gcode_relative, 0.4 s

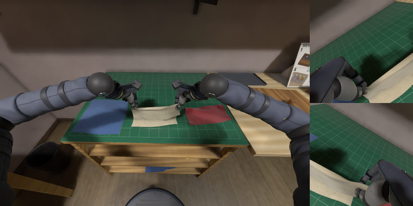R 490 -105 923, -5 23 -97, 100 7 -3, 0, tips 16 41 123, 17 56 124, 7 45 62, -10 43 56, -22 42 51. L 495 94 922, -4 -20 -98, -99 12 2, 0, tips 11 -39 125, 17 -50 125, 6 -45 63, -10 -43 56, -22 -41 51. Base. Head 0 45. Camera 131 0 1305, 71 0 -71, 0 -100 0

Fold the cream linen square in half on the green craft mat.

T1 G91 G1 X25.9 Y-0.6 Z-24.7 A-0.1 B0.2 C0.1 S0.0
T2 G91 G1 X25.1 Y-0.7 Z-24.2
